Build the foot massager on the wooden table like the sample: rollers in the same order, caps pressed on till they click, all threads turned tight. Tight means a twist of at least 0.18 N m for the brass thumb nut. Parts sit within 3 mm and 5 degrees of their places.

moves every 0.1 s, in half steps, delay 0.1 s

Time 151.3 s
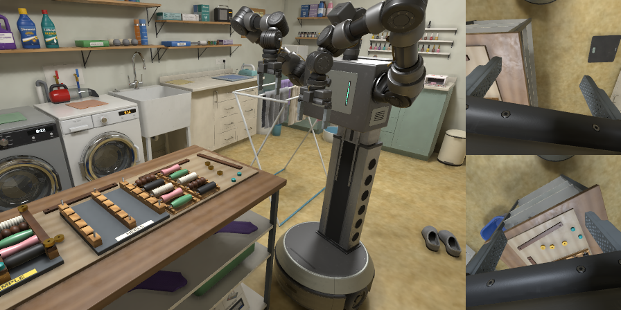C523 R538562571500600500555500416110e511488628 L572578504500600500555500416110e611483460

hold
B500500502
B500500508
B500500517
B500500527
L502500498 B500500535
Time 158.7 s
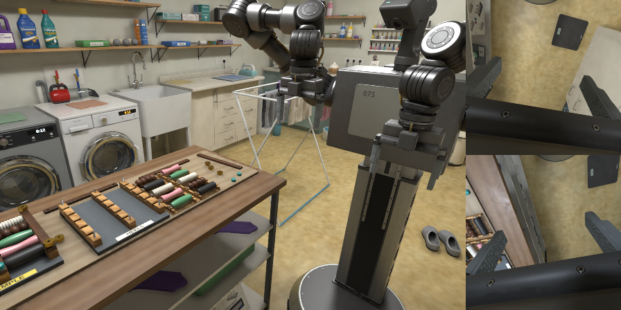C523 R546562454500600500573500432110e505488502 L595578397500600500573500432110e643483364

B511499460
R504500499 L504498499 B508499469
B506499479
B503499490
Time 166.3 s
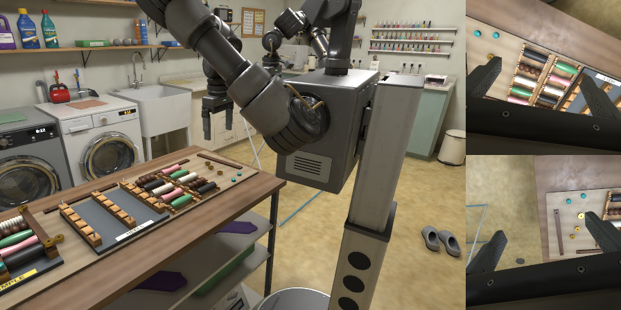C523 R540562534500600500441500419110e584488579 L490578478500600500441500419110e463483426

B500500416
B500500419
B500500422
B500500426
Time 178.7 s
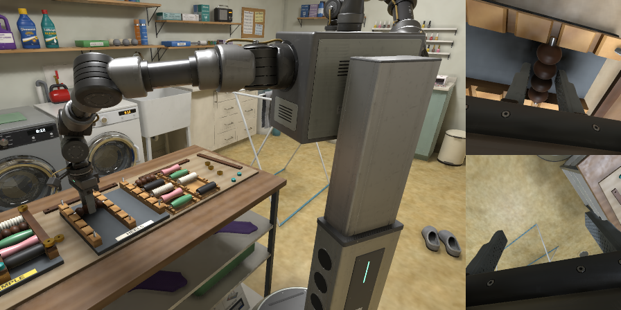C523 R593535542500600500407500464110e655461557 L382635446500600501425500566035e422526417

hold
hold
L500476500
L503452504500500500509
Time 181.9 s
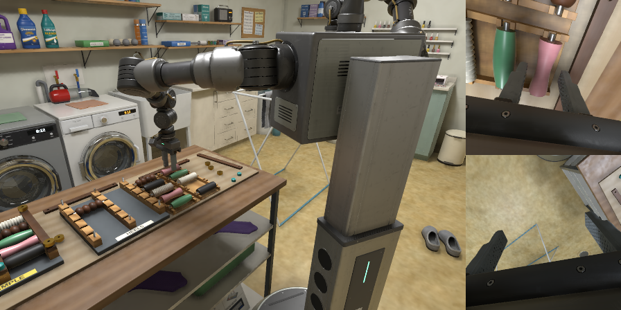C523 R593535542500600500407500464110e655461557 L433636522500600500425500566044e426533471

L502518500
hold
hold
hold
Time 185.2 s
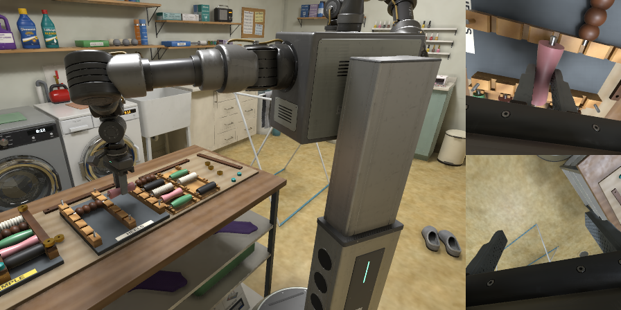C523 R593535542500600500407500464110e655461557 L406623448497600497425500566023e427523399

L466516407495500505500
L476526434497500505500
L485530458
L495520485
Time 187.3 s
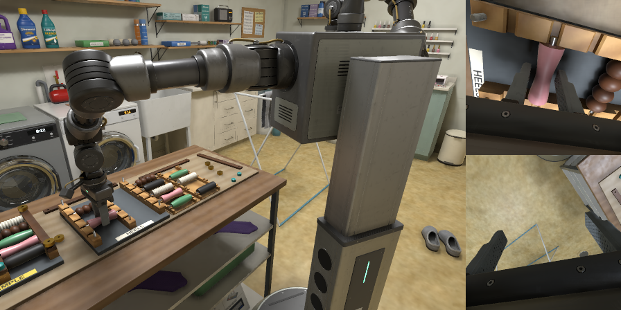C523 R593535542500600500407500464110e655461557 L399635430500600501425500566035e429524395

L505452505500500500509
L527442523
L555450548e506502489
L575468566e497506505
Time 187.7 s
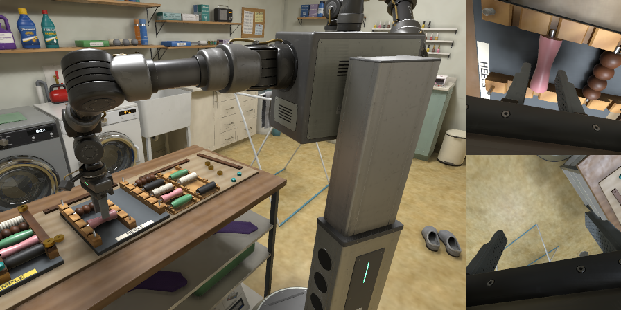C523 R593535542500600500407500464110e655461557 L403626433500600501425499566044e432523391

L584486579e487508525
L589498584
L589500584
L590500581
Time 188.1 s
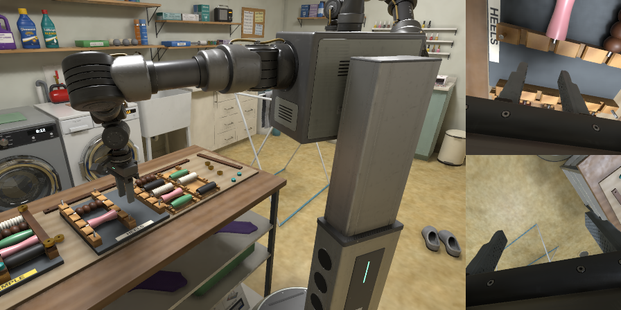C523 R593535542500600500407500464110e655461557 L417623447499600500425499566044e429524395

L592500581
L590504579
L583510577
L563520558
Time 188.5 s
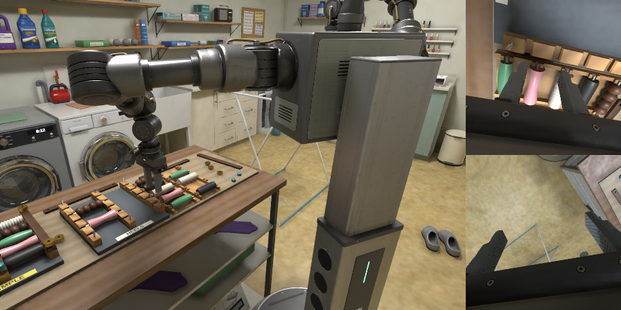C523 R593535542500600500407500464110e655461557 L437624465499600500425499566044e421525417

L538526537
L519520514
hold
hold
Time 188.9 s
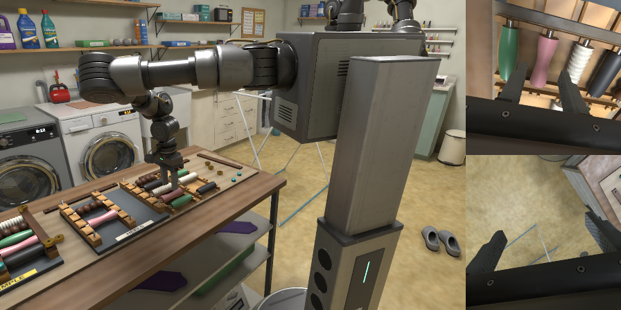C523 R593535542500600500407500464110e655461557 L444628471500600500425500566044e420527425

hold
hold
L498500502
L498504502
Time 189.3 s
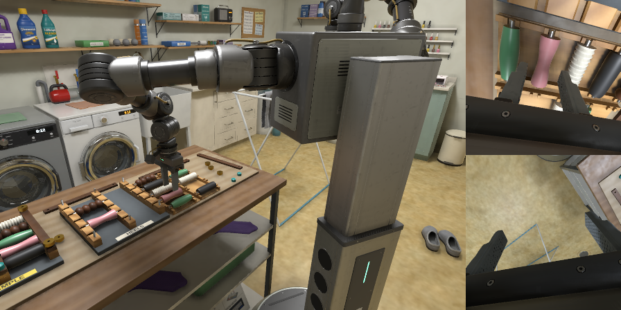C523 R593535542500600500407500464110e655461557 L444628471500600501425500566044e420527425

L498518500
L500534498
L500546500
L500546500e499512525
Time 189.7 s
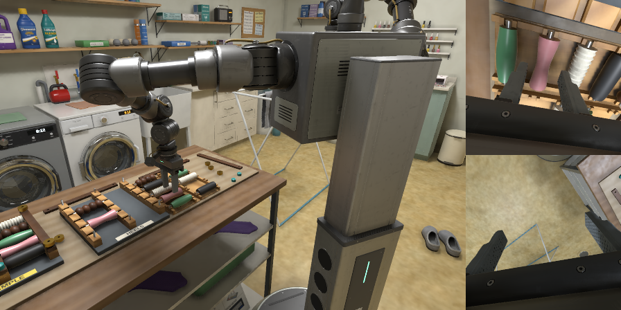C523 R593535542500600500407500464110e655461557 L444631471500600500425500566044e420528426

L500532500
L500516502
hold
hold
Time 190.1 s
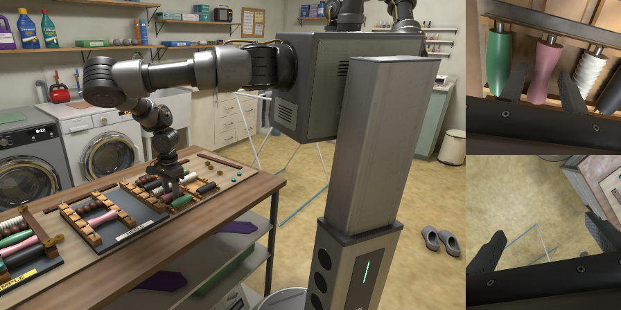C523 R593535542500600500407500464110e655461557 L444638472500600500425500566044e420530430

hold
L500500500500500500460
L500500500500500500460
L500500500500500500460
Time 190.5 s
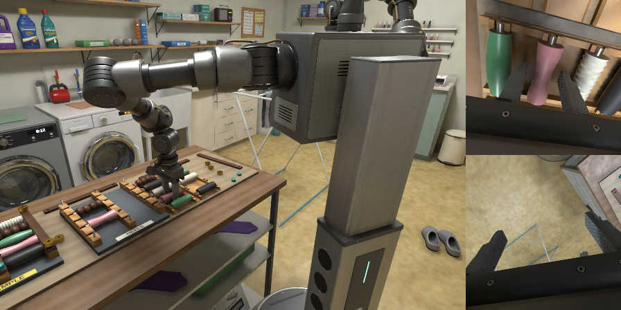C523 R593535542500600500407500464110e655461557 L444638472500600500425500566039e420530430

L500500500500500500461
hold
hold
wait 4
L500476500
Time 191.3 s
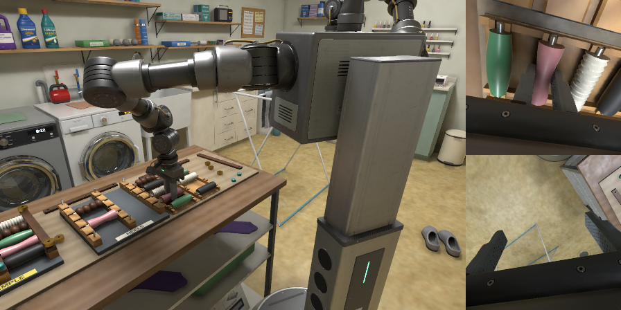C523 R593535542500600500407500464110e655461557 L444638472500600500425500566023e420530430

L498452498
L488432490
L475430477498500500500
L451442461496500503500
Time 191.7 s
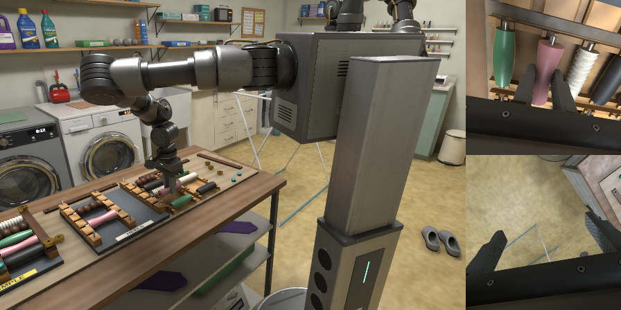C523 R593535542500600500407500464110e655461557 L442629471500600501425499566023e420526422

L434466448495500505500
L422486439493500506500
L419498437493500506500
L425508442493500506500
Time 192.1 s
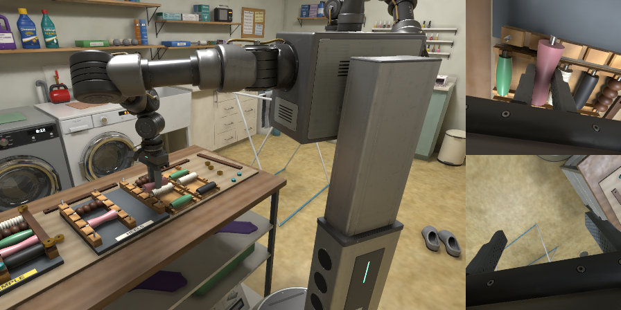C523 R593535542500600500407500464110e655461557 L429623460497600497425500566023e424524408

L436518450495500505500
L454526465497500505500
L473528479
L490518492
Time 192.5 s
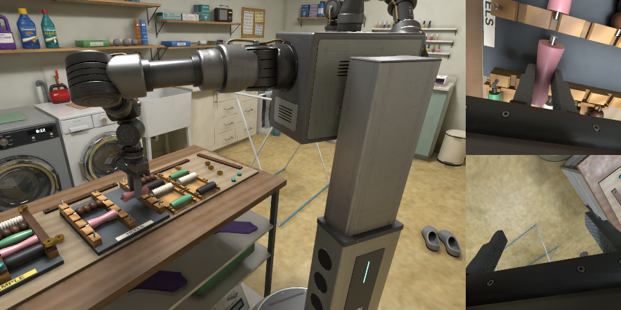C523 R593535542500600500407500464110e655461557 L418627451495600494425500566023e425524405

hold
hold
hold
hold
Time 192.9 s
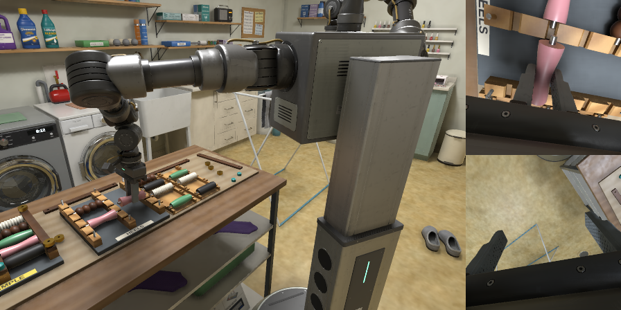C523 R593535542500600500407500464110e655461557 L417628450494600494425500566023e425524405

L500500502
L502502502
L502512502
L504520501
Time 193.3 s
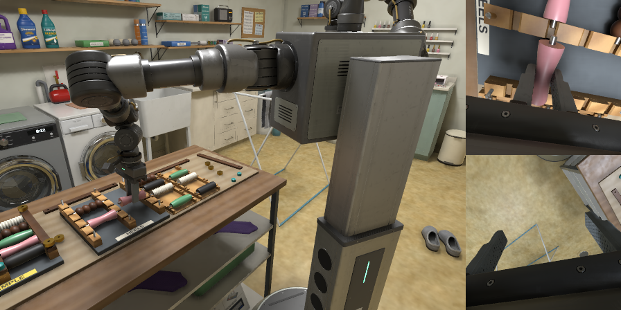C523 R593535542500600500407500464110e655461557 L417629451494600494425500566023e425524405

L502526502505500495500
L500524502511500492500
L500518502511500492500
L500512500507500494512
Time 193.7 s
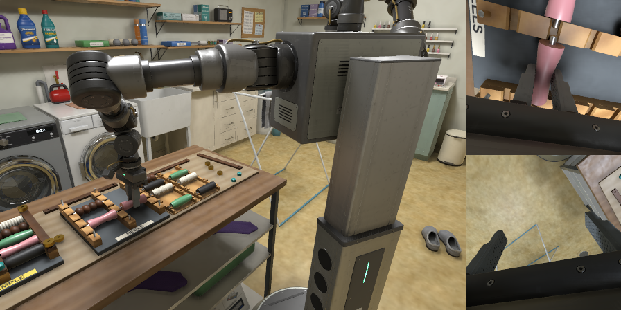C523 R593535542500600500407500463110e655461557 L417634451498600498425500566023e425525405

hold
hold
hold
hold
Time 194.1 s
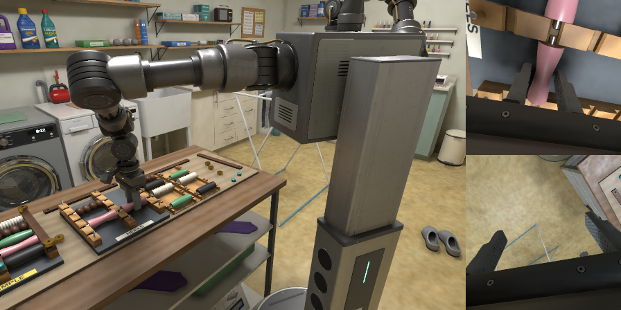C523 R593535542500600500407500464110e655461557 L417635451500600500425500566035e425525405

hold
hold
L502476500
L505452503500500500509
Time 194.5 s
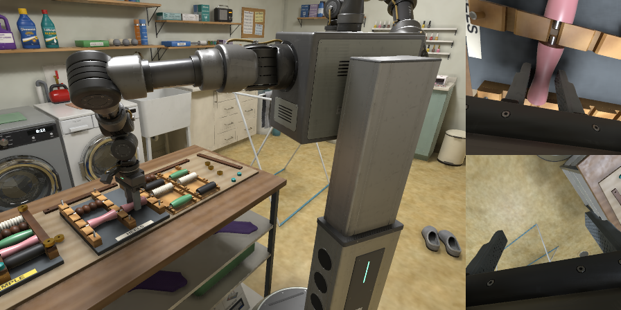C523 R593535542500600500407500464110e655461557 L417635451500600500425500566035e425524404

L517442525
L535452550
L550468575
L559486586
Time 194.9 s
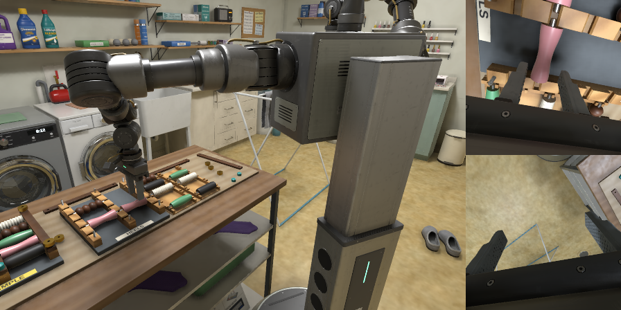C523 R594535541500600500407500464110e655461557 L422624457500600501425499566044e424524407

L562496591
L562500591e475502605
L563500587e482500612
L562498589e487496615
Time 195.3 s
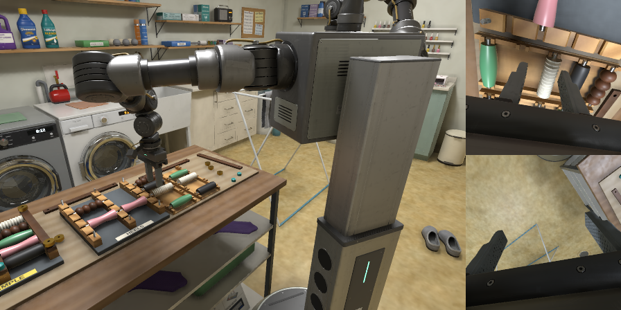C523 R593535542500600500407500464110e655461557 L434624475500600500425500566044e420524427

L563500589e495506613
L562500589e504508616
L561506585e509508613
L553510577
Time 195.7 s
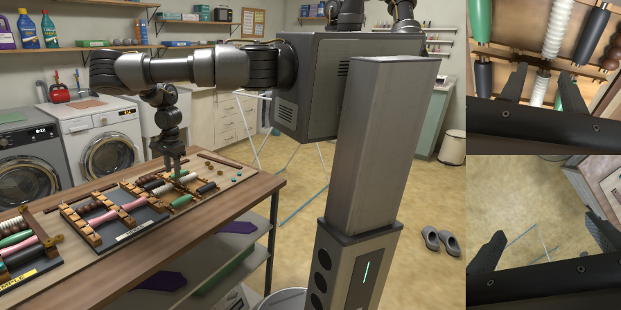C523 R593535542500600500407500464110e655461557 L446624493499600500425500566044e420526450

L540520557
L526524535
L512518516
hold
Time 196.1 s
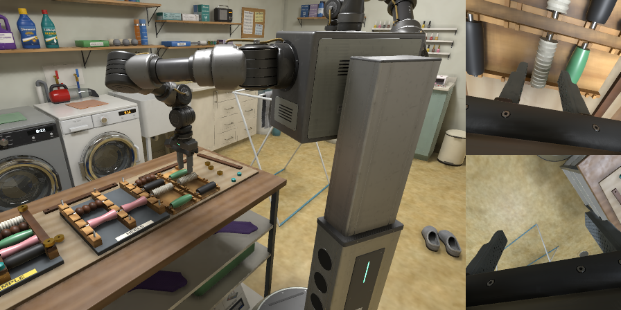C523 R593535542500600500407500464110e655461557 L454628503500600500425500566044e422528461

hold
hold
hold
L502518500
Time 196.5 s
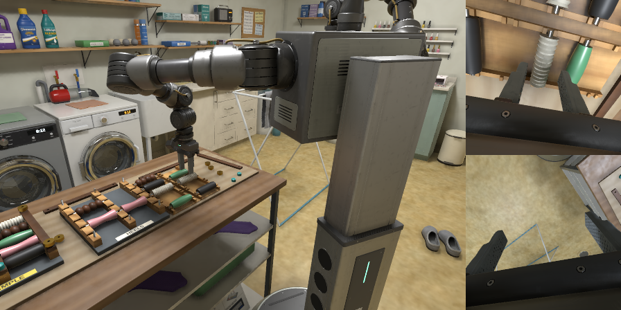C523 R593535542500600500407500464110e655461557 L454628503500600500425500566044e422528461

L502536498
L500548498
L498546500
L500532500
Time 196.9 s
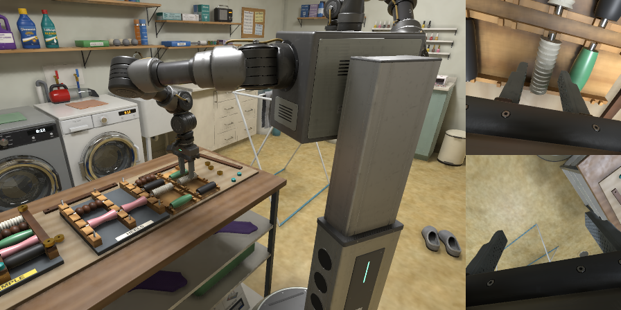C523 R593535542500600500407500464110e655461557 L454635503500600500425500566044e423533463

L500516500
L500504500
hold
hold
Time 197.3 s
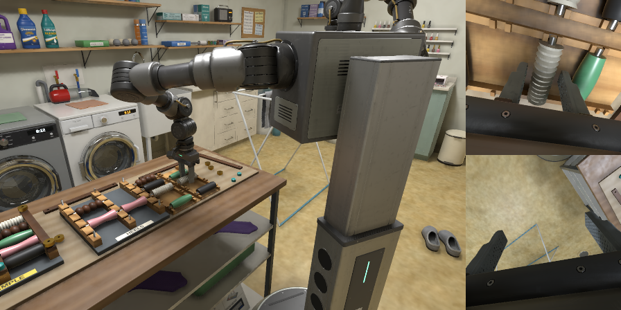C523 R593535542500600500407500464110e655461557 L454638503500600500425500566044e423534463

L500500500500500500460
L500500500500500500460
L500500500500500500460
L500500500500500500467
